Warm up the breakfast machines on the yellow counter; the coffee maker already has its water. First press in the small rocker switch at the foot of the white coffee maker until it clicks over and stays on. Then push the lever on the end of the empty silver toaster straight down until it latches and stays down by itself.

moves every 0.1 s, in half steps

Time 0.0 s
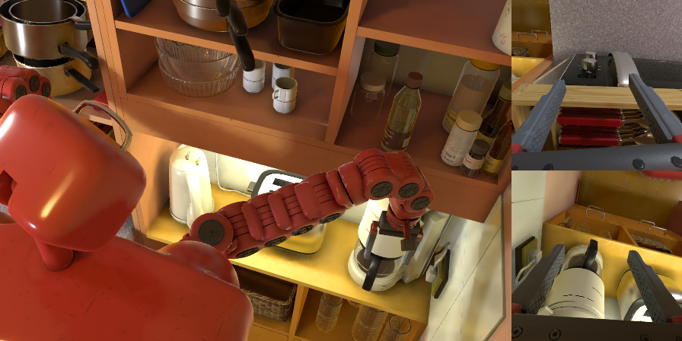C545 R583745425500600500401500516080e536683416 L369746501500600500401500516080e361684453

R500498497 L500498497
R500504497 L500504497
R500516497e501518501 L500516497e503518503
R500534497e500538503 L500534497e501536501
R500552497e500554503 L500552497e503554503
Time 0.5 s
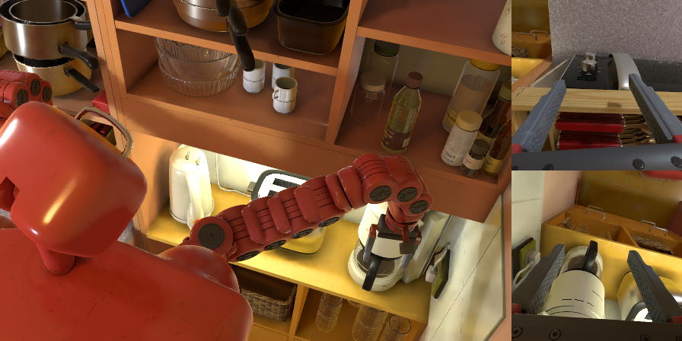C545 R583748425500600500401500516080e536686416 L368748501500600500401500516080e361686453

R499562499e499562501 L499564499e503560503
R499568499e499564501 L500568497e503564503
R497562497e499562501 L499564496e503562503
R499552496e501556501 L499550496e503556503
R500534497e503544503 L500534497e503542506
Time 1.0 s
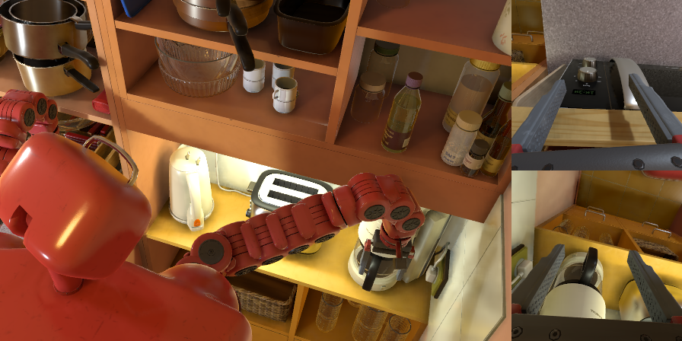C545 R583763425500600500401500516080e536699416 L368763501500600500401500516080e361700452

Le504518504
hold
hold
hold
R507506502503498500460 L510494493502500493460
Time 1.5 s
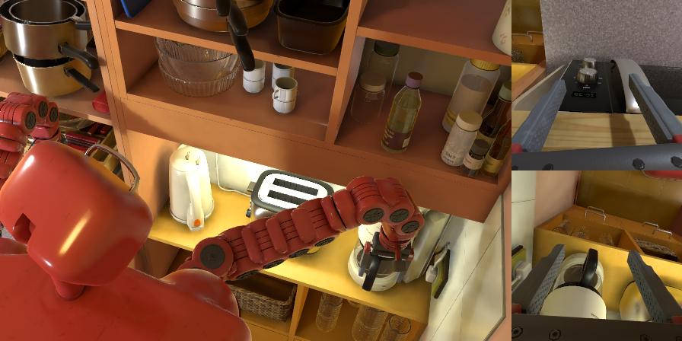C545 R583764425500600500401500516080e536702416 L369764501500600500401500516080e361702453

R514516506506498503460e520514495 L526490487502500482460
R525532512510496505460 L546484479504502469460
R533544518514494503460e546538485 L563476471503502459460
R539550521518492505460e552542477 L578468466502504452460
R540554520520492504463 L585462465501504450466
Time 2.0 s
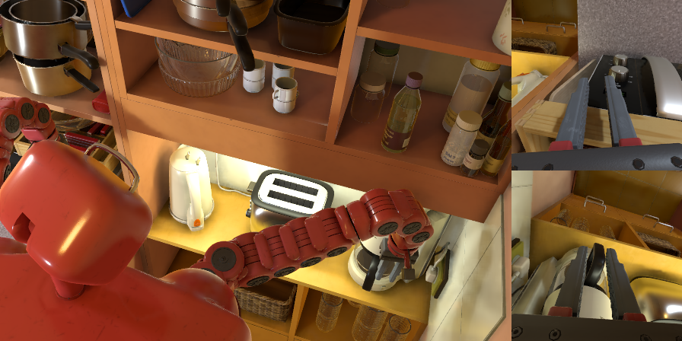C545 R590772429497600508401496512016e543707413 L380760496525597502405524518012e355703448

R537558520521492505500 L588460465499506449500
R536556524525494504500e547528468 L589456467496506449500
R532554520527494502500e541538465 L590454468493506449500
R530554518527494502500e537548466 L593450468493506449500
R528548518527494500500e533546464 L596446471492506450500
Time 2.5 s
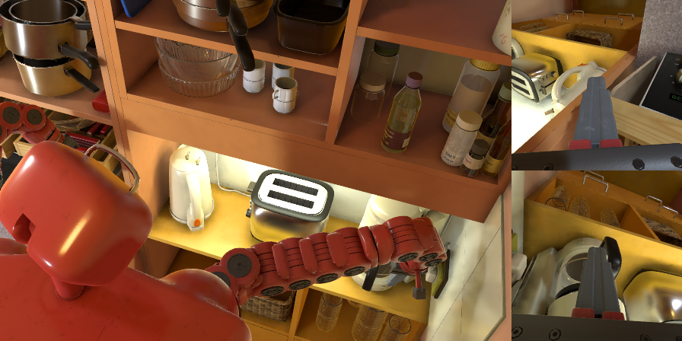C545 R596783433493597522401491507000e553713406 L398753490555584498418554520000e349709446

R525548515527496500500e528546466 L597444473492508450500e498524510
R521546514527496500500e524540467 L600442473491508449500e505518506
R518544513526496498500 L603438473491510449500
R514544512526498498500e517534471 L606438470491512452500
R515540513527498497500 L610438469492514453500
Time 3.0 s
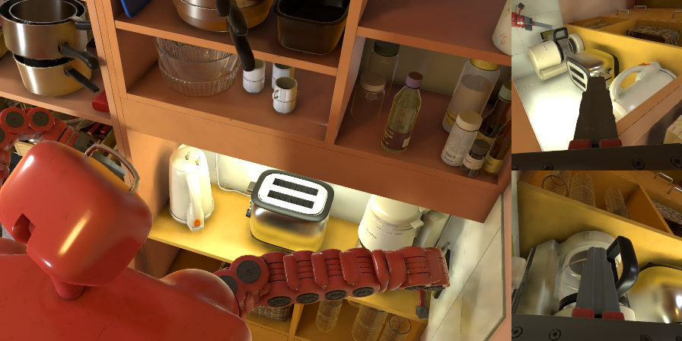C545 R601795437492591541400491502000e559721399 L422739484582556487447582520000e351715448

R514538512527498497500e514540468 L617438465495518453500e529538517
R511538512527498497500 L623440459498520453500e568564524
R511538509526498495500 L628446453503522456500e583566522
R510538507526500495500 L632454451509522459500e602580522
R510534510527500494500 L633462453514520462500e622586517
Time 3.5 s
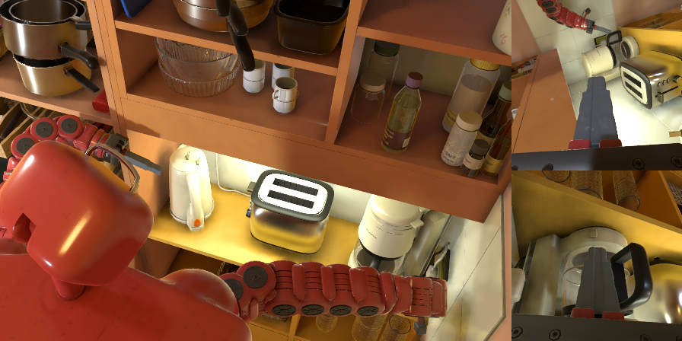C545 R604804440493581558400493499000e562729392 L449728476592528474479594527000e366728452

R507534507527500494500e520522468 L635470454518516464500e645600513
R505532506526500493500e520524468 L637484460523510465500e660602502
R507532505524500494500 L637498466522504468500e660596491
R506530503524502494500 L640510469525498471500e657584475
R504530502524502494500 L638516473526494476500e644568465
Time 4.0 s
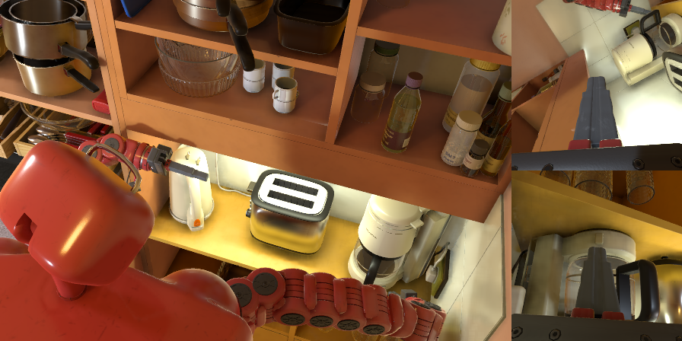C545 R605812441496569572400497498000e566736386 L479726469596511472503590543000e398747452

R506522500521502494500 L638522476529490481500e636554453
R503516500517502495500 L637526483530486486500e627548448
R500510500 L636528486533482489500
L638530490536480491500
L636528491537478496500
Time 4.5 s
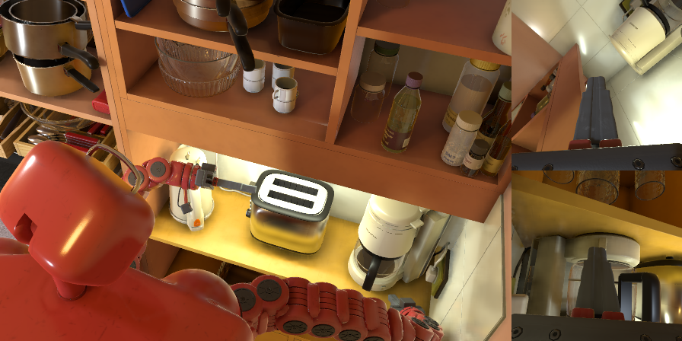C545 R606815442499562578400500499000e567743382 L509732466599507484505577564000e425757441

L638526493540476499500
L636524494541476503500
L636520494544476506500
L633514500545474507500
L633510502544472509500
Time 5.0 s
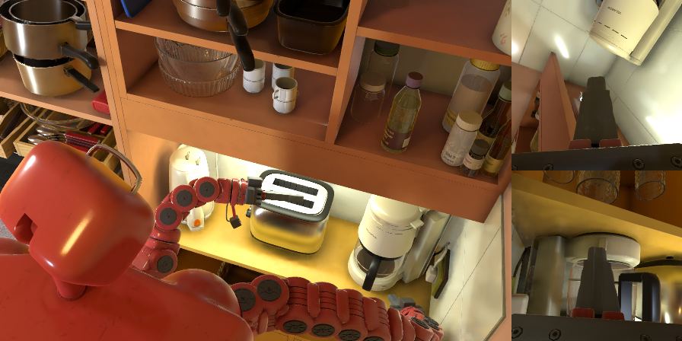C545 R606815442499562578400500499000e567743382 L536737465599511501493557582000e446759431

L633508505544472509500
L634506507542472510500
L634506509542470510500
L635504511542470510500
L633504511542472510500
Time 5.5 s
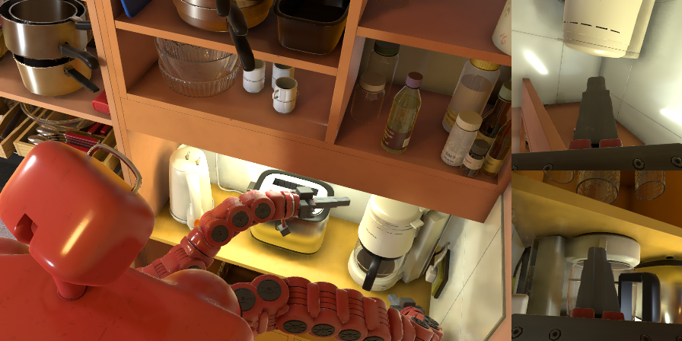C545 R606815442499562578400500499000e567742382 L566741466596516524473529592000e464753424

L630498511541476511500e596430482
L609494508536480510500
L585490509528484510500
R497496497 L546488506517490506500
L518490505508494503500
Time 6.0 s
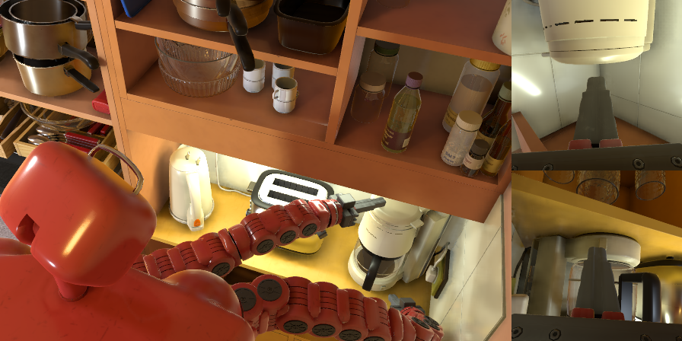C545 R607815442499562578400500499000e567742382 L589742468591515539460504592000e481738420

R496494498
hold
R497496500 L496498501
hold
hold
hold
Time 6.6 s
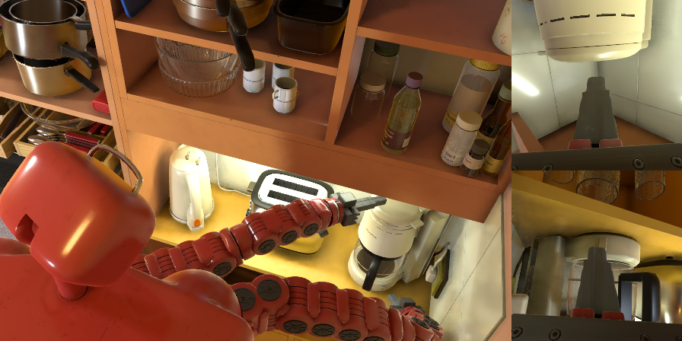C545 R606815442499562578400500499000e567742382 L589741469590515540459503591000e482737420

R496494498 L494494497
R496492498 L493494495
L494494497
hold
hold
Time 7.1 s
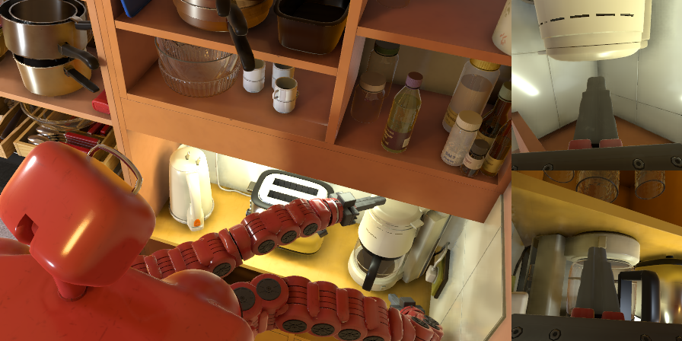C545 R606814442499562578400500499000e566742382 L589740468590515540459503591000e482738420

hold
R497506503 L499508496
R497516511 L500518494
R496530523 L503526494
R494536532 L503526494
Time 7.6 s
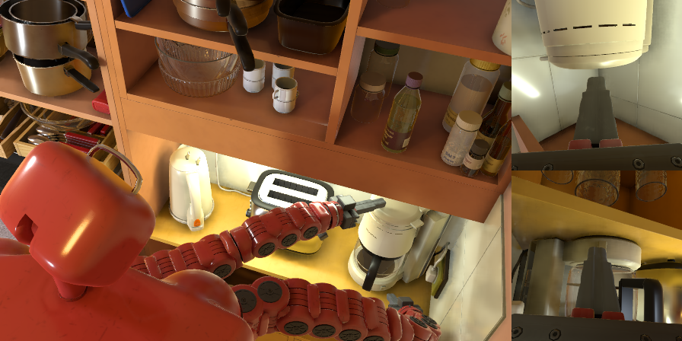C545 R606818444499562578400500499000e567744383 L590744468590515540459503591000e482739419

R493532534 L502526496
R490522531 L499522496
R492508527 L497520497
R493502522 L499524499
R498500521
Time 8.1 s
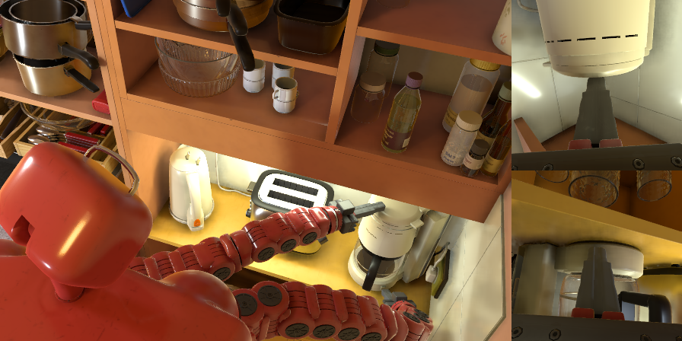C545 R604822451499562578400500498000e566749388 L590745467591512540459502591000e482741419

R499500520 L501524501
R499498517
R496498520
R495498518
hold
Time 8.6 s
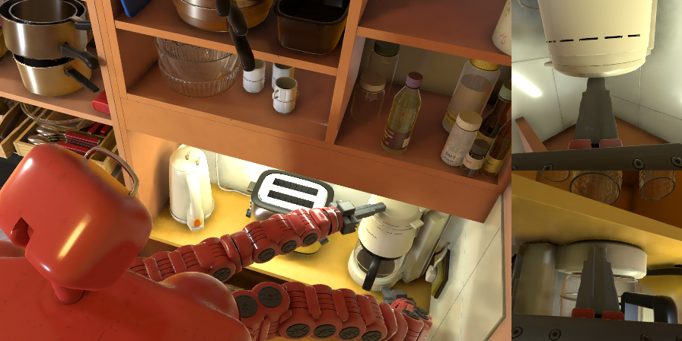C545 R605822452500563578400500499000e566749389 L590745467591512540459502591000e482741419

L500526503
R494500517
R492500518 L500524506
hold
R494500517 L500524506
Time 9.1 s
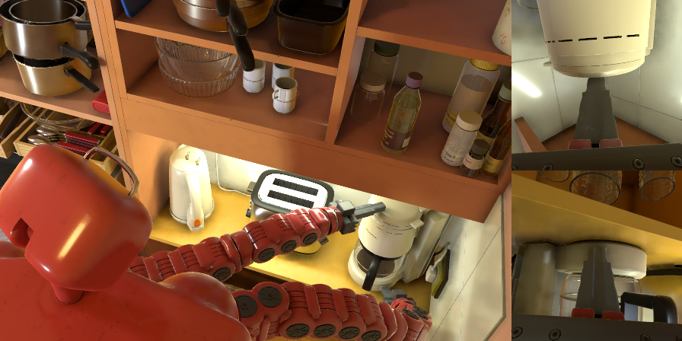C545 R605822452500563578400500499000e566749389 L590745467591512541459502591000e482740419

hold
Re491520508
Re480536508
R494500517e477544505
Re476548500
